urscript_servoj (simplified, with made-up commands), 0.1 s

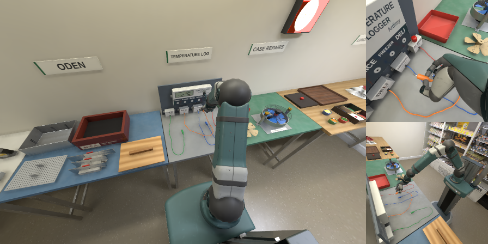R joints 20 38 98 15 81, 667 -181 142, 48 46 -75, 11 -88 -47, 2, tips 17 34 106, 20 57 109, 6 45 63. Torso joints 703. Base. Camera 16 152 794, 65 -18 -74, -26 -97 0
servoj([0.3457, 0.6604, 1.7101, 0.2686, 1.4090])
rq_move(251)
set_thumb([0.017, 0.034, 0.106])
set_index([0.020, 0.057, 0.109])
set_middle([0.006, 0.045, 0.063])
set_torso([0.703])
set_base([0.000, 0.000, 0.0000])

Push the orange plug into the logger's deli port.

servoj([0.3907, 0.7439, 1.5348, 0.4218, 1.4815])
rq_move(255)
set_thumb([0.020, 0.048, 0.099])
set_index([0.022, 0.042, 0.099])
set_middle([0.006, 0.044, 0.063])
set_base([0.000, 0.000, -0.0002])
